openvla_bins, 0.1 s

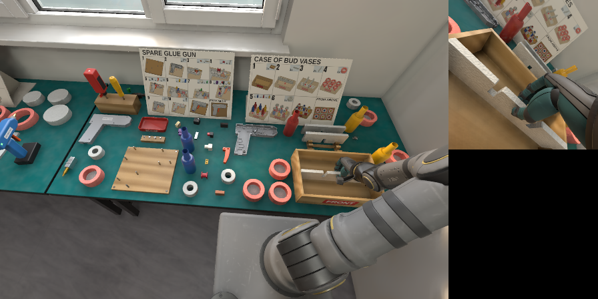R 433 90 772, 3 55 84, 13 -83 54, 8, tips 12 27 104, 18 46 105, 3 48 105. Base. Head 4 57. Camera 771, 0 -54 -84

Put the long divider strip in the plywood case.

128 129 129 128 128 128 0 128 128 128 128 128 128 128 128 128 128 128 128 128 128
